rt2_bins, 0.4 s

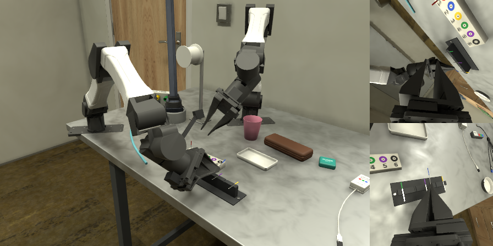R 474 62 63, 0 76 -65, 72 45 53, 0. L 364 60 120, 38 -70 -61, 46 71 -53, 22. Camera 1060 -93 453, -91 12 -40, 13 99 0

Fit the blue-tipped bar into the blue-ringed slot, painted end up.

0 102 124 138 137 183 132 255 137 139 139 121 81 99 180
